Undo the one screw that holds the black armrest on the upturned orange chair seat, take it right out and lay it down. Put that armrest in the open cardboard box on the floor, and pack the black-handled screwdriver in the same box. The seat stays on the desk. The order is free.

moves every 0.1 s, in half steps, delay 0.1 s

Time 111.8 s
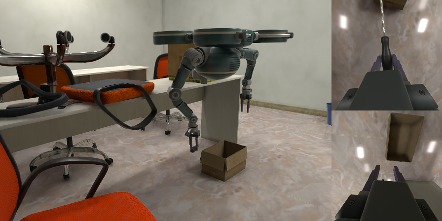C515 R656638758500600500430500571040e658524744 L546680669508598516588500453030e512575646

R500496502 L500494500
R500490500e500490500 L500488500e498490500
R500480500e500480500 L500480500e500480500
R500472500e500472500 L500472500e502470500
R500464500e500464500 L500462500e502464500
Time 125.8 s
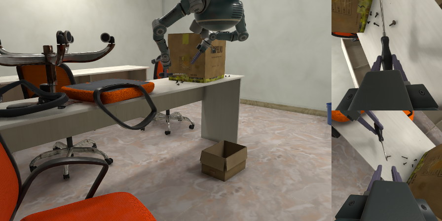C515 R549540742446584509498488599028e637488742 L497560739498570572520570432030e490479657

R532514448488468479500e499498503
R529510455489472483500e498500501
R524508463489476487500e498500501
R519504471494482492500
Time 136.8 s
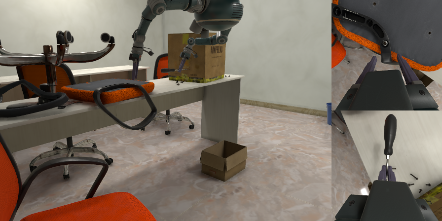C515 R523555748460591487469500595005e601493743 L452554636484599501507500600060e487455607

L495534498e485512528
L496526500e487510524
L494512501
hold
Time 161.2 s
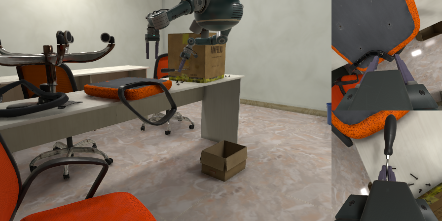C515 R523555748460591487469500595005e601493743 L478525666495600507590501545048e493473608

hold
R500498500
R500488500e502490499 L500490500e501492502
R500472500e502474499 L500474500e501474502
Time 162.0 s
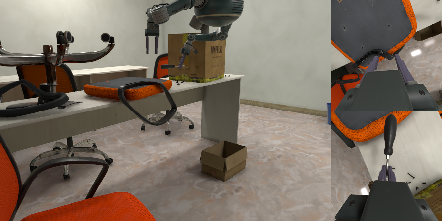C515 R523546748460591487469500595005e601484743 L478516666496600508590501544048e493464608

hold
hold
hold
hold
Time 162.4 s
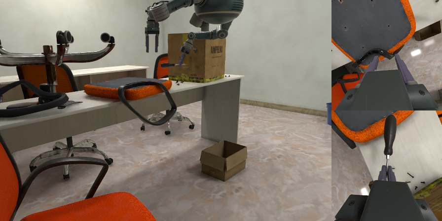C515 R524545748460591487469500595005e601483743 L478515666496600508590501544048e493463608

hold
R495488494497498508500 L502490513503506496500
R490476485494496514500 L506480526508512494500
R485464478490494521500 L511468544514520488500
R483458475488492526500 L513462554520526486500
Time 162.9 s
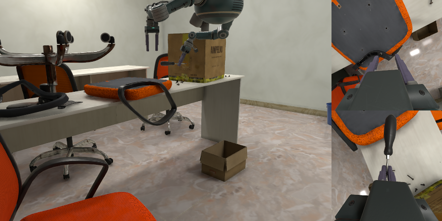C515 R522541745454587483467501594005e604484743 L479512671500599512592495538048e492463610

R482456473488492526500 L514456560522530482500
R481454471488492526500 L517454561522530482500e483502537
R481454471488492526500 L515452562522530482500e480496541
R482454473488492526500 L515452562522530482500e480496546
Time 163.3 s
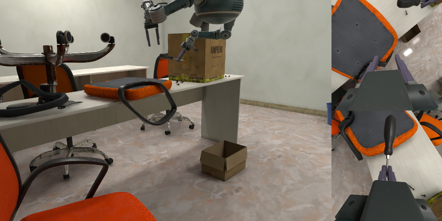C515 R518532740440576473462502592005e608484743 L482503683516595525597479516048e488464618

R484456472488492526500 L515452562522532482500e480492546
R484454472486490527500 L517452561522532482500e480492550
R483454470486490527500 L517452561522530482500e484492553
R484454472488492526500 L516452559522530482500e485490554
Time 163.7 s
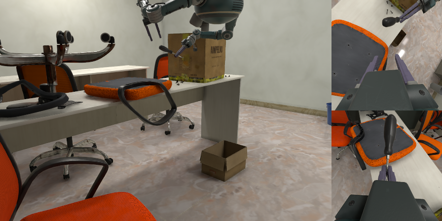C515 R515523734430561463455502589005e611486742 L485493695534588534594467491048e485463628

R484454472488492526500 L516450559523530484500e485484556
R484454472488492526500 L515450557522530485500e487480555
R484454472488492526500 L516452555521528483500e490478556
R487456473488492526500 L514458551519526484500e493474553
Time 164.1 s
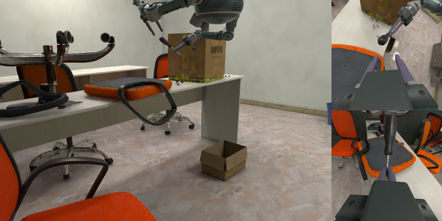C515 R512514729423545455450501587005e612487740 L488483706551578537585459467048e482459640

R489464478490494521500 L511468539516520488500e496480542
R493474486492496515500 L504476527512512492500
R496486491495498509500 L502488513
L501496506502502499500
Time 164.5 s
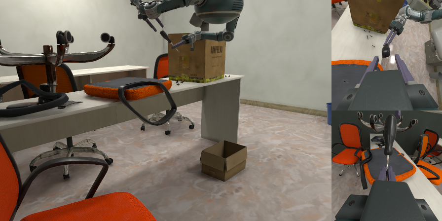C515 R511509725420534451448500585005e611488737 L490478712560571537578457455048e481456646

hold
L500500500
hold
L506506504
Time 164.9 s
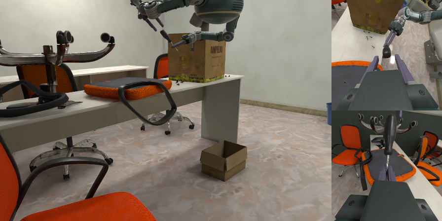C515 R510509725420534451448500585005e611488737 L490478712560571537578457454048e481456647

L516520510
L529534517
L538546523
L545552527
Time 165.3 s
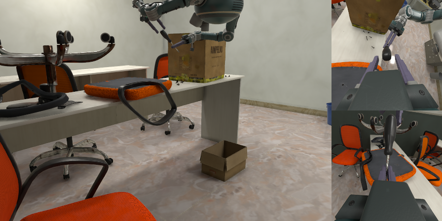C515 R510509725420534451448500585005e611488737 L495484716560571537578457455048e483460647

L545554527
L542550526500500500492
L536542523
L530534521
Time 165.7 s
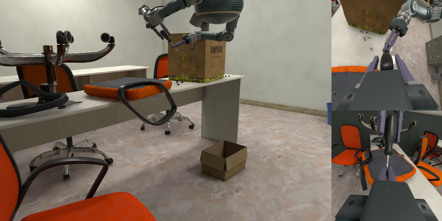C515 R510509725420534451448500585005e611488737 L503494721560571537578457454048e486466648

L523528515
L516520510
hold
hold
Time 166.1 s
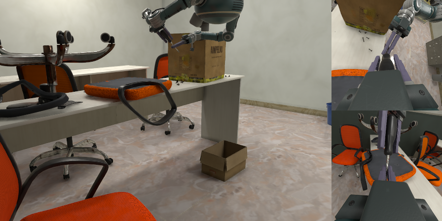C515 R511509725420534451448500585005e611488737 L507498723560571537578457454040e487468649

L500500500
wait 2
L501502502
L504504503
L504504503
L504504503
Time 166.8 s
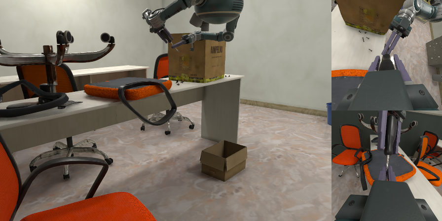C515 R511509725420534451448500585005e611488737 L507499723560571537578457455040e488468649

L504506503
L505506502
L505506502
L504504504
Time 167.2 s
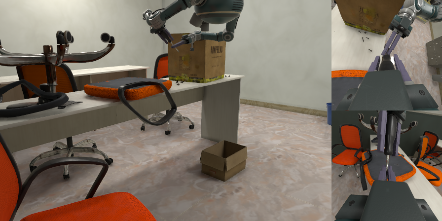C515 R511509725420534451448500585005e611488737 L508500724560571537578457455040e488469650

L504506504
L504506504
L500500500
hold
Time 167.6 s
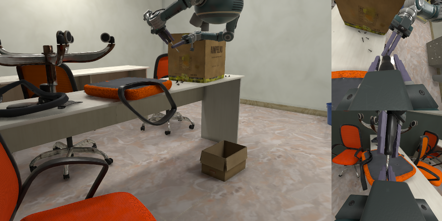C515 R511509725420534451448500585005e612488737 L509500724560571537578457455040e488469650

hold
hold
R500500500
hold
L500500500500500500460
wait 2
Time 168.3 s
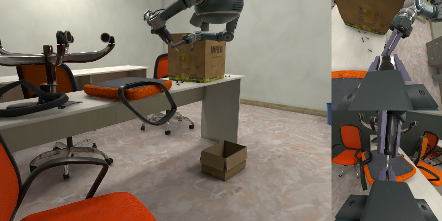C515 R511509725420534451448500585005e611488737 L508500724560571537578457455040e488469650

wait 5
R500500500500500500521
hold
hold
hold
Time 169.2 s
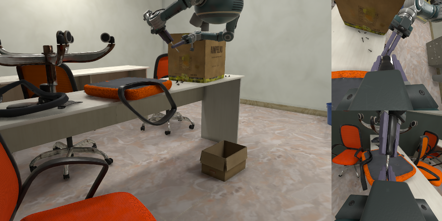C515 R511509725420534451448500585005e611488737 L508500724560571537578457455030e488469650

hold
hold
hold
hold
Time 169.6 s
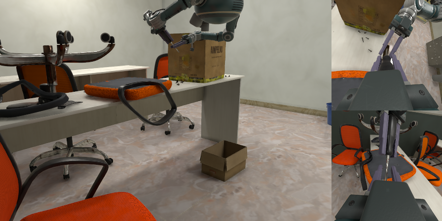C515 R511509725420534451448500585026e611488737 L508500724560571537578457455030e488469650

R504498503
R520490513
R538484523502502499500
R555486535502506495500
R556492537503514487500
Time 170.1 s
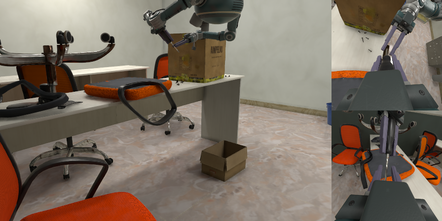C515 R517507729419535453449499586026e618487739 L508500724560571537578457454030e488469650

R542508531504522480500
R521526514506526477474 L497502495
R500554491505528475500 L488508477496502506500
R483572470506528477500 L477518453494504514500
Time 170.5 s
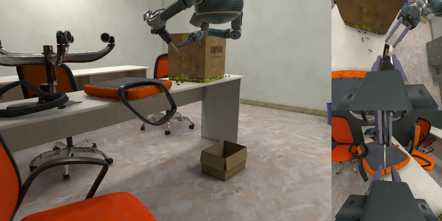C515 R522511733419549468464503593023e625485740 L508501723560572536578458454030e488469649

R468584453506524481500 L464528426489506523500
R459588444505520484500 L455534409486506527500
R456592442504518485500 L450538398484508530500
R456594439505518484500 L447540392484508530500
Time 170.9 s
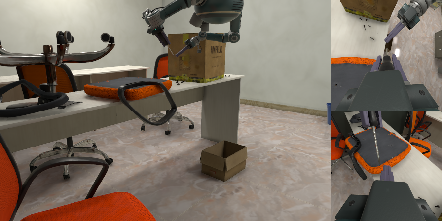C515 R515529723422559481479503598000e617493728 L500507706547584528583468454030e486467636

R457592441505518484500 L447542392484508530500
R457590441505518484500 L448544394484508530500
R458590443506518486500 L448548399484508530500
R462586445505516487500 L448552399484508530500
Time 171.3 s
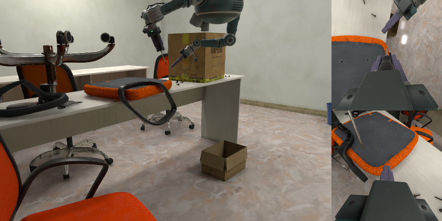C515 R506547711426567492491502600000e605497711 L489516685530594516586481452030e486462622

R470576452504512489500 L447556397484508530500
R480562468503508492500 L449554402486508529500
R489550483502506495500 L452552408487508529500
R497538495 L457544417488508526500
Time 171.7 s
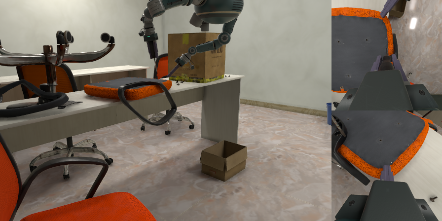C515 R501560703430571498498500600000e594495702 L479527665510599506586494449030e488455610

R501522502 L465534435490504521500
R501510502502500499500 L478524455493504512500
L489510478496502506500
hold
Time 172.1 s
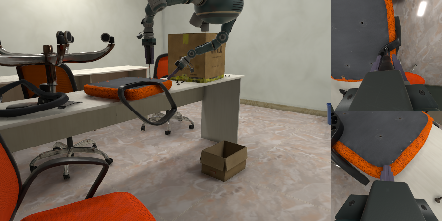C515 R501563703431572499498500600000e593494702 L474533655501600501584500446030e489451606

hold
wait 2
L498500501
hold
L498498501
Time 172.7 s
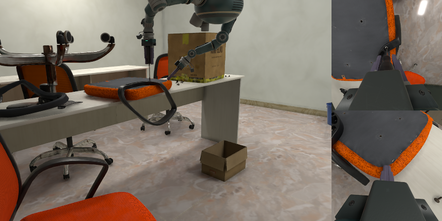C515 R501563703431572499498500600000e593494702 L474533655500600500584500447030e489451606

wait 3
R500502500
R500506500
R500512500
R500518500
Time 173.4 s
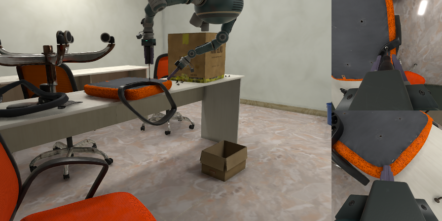C515 R501563703430572499498500600000e592494702 L474532656500600500585500447030e489451606

R500522500
R500524500
L497498499
hold
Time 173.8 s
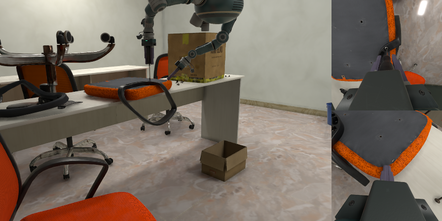C515 R501563703429571499498500600000e593494702 L474533656500600500585500447030e489451607

hold
L497498499
L496504497498500501500
L494510496
R500522500 L494512496499498503500
R500520500 L496508497
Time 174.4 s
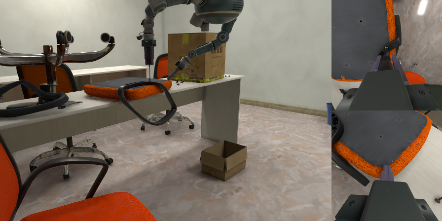C515 R501563703429571499498500600000e593495702 L474534655500600500585500447030e489452607

L496502497
L496500496
L495500494
L494500492
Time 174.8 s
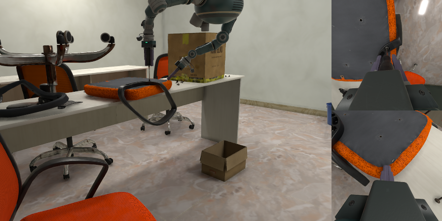C515 R501563703429571499498500600000e593494702 L473535655500600500585500447030e489452607

L494500492
L496500493
L496500493
hold
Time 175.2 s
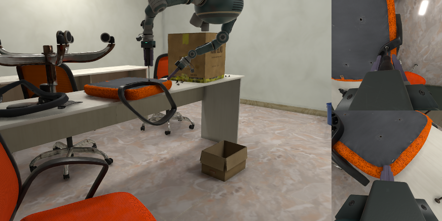C515 R501563703429571499498500600000e593494702 L473535655500600501585501447030e489451606

L496500496
hold
hold
hold
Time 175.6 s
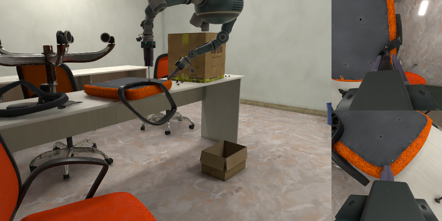C515 R501563703429571499498500600000e593494702 L473536655500600501585500447030e489452606

L494498501
L493498504497500504500
L503500501499500516500
L520502495503500530500
L531504491506500539500
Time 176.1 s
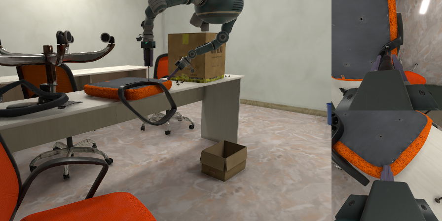C515 R501563703429571499498500600000e593494702 L474536655493600500585506447030e490451606

L535506489506502539500
L534508492505502538500
R500522500 L532510493504502536500
L530514494505504538500
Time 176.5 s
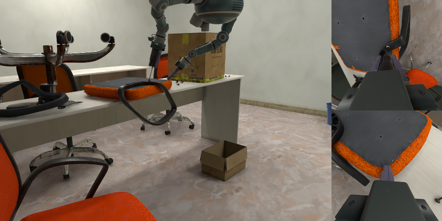C515 R501563703429571499498500600000e593494702 L480537654466594505579532447030e492454603

L528516493505506538500
L528518493507506537500
L526518494505504533500
L519516497503498521500
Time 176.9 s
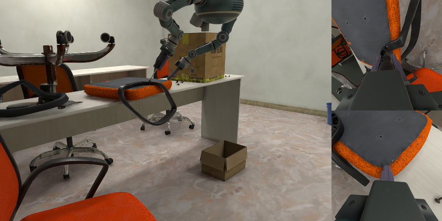C515 R501563703429571499498500600000e593494702 L486540653442581510566554447030e500467603

L512516501501490506500
L506516504499484498500
L509520505498484496500
hold
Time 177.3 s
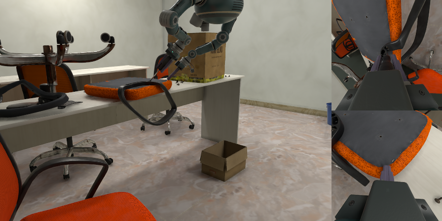C515 R501563703429571499498500600000e593494702 L489542653434575508564561454030e505474604

hold
R500520500 L504516500491500491500
hold
hold
